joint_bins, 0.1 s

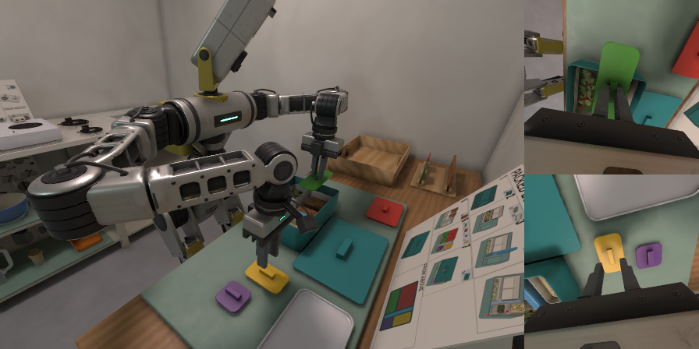R joints 85 53 -82 112 -91 95 -120, 411 -212 79, 0 0 -100, -2 -100 0, 30. L joints 96 39 -85 117 -82 96 -12, 367 120 127, 0 1 -100, 100 -2 0, 11. Torso joints 383. Base. Camera 607 -533 449, -51 74 -44, 81 58 4

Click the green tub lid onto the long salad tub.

128 128 128 128 128 128 128 69 129 119 129 133 130 127 142 0 128 128 128 128
